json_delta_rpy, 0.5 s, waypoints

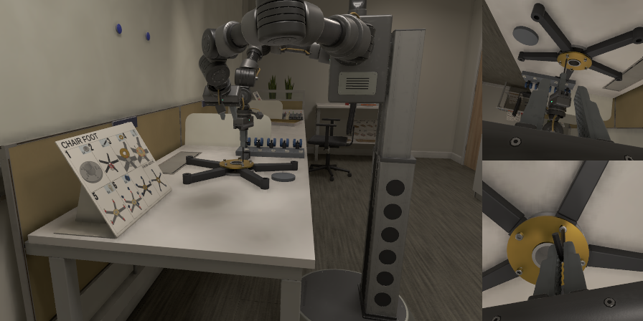R 480 -83 143, 0 0 -100, 21 98 0, 5. L 450 267 306, 0 -71 -71, 100 0 0, 30. Base. Camera 142 1365 429, 23 -94 -24, -97 -24 0

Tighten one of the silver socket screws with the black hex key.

{"right": {"position": {"x": 0.5, "y": -0.8, "z": -11.3}, "rotation": {"roll": 0.0, "pitch": -0.1, "yaw": 0.2}, "grip": 0.00}, "left": {"position": {"x": 0.4, "y": -1.1, "z": 0.1}, "rotation": {"roll": 0.6, "pitch": -0.2, "yaw": 0.1}}, "base": {"forward": -0.1, "left": 0.0, "turn_left": 0.0}}
